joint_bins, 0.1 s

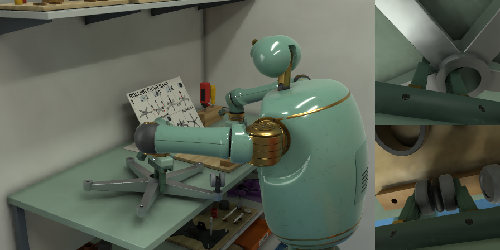R joints 98 77 -92 124 115 -100 86, 427 -349 61, 0 0 -100, -13 -99 -1, 48. L joints 107 21 -105 92 -120 94 100, 540 87 37, 2 7 -100, 84 -54 -2, 25. Torso joints 199. Base. Camera -261 1361 750, 45 -84 -31, -88 -47 -2

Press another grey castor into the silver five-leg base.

128 128 128 128 128 128 128 87 128 128 128 128 128 128 128 0 128 128 128 128
